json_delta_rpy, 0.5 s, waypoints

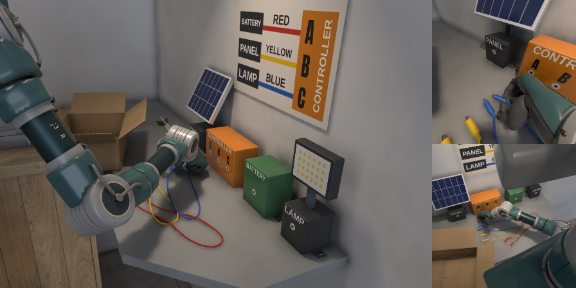R 517 24 906, -14 47 -87, 95 30 0, 1, tips 18 33 105, 19 56 107, 6 43 73, -10 40 65, -21 39 59. Base. Camera 87 -869 1410, 48 79 -38, 86 -51 3

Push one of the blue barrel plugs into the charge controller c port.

{"arm": {"position": {"x": -0.6, "y": -16.8, "z": 45.5}, "rotation": {"roll": 0.7, "pitch": 2.1, "yaw": -14.3}, "grip": 0.00, "thumb": {"thumb_x": 1.3, "thumb_y": 11.0, "thumb_z": -4.3}, "index": {"index_x": 1.3, "index_y": -9.5, "index_z": -4.5}, "middle": {"middle_x": 0.0, "middle_y": 0.1, "middle_z": -5.9}, "ring": {"ring_x": 0.1, "ring_y": -0.2, "ring_z": -5.1}, "little": {"little_x": 0.4, "little_y": 0.1, "little_z": -4.8}}, "base": {"forward": -0.8, "left": 0.4, "turn_left": 0.0}}
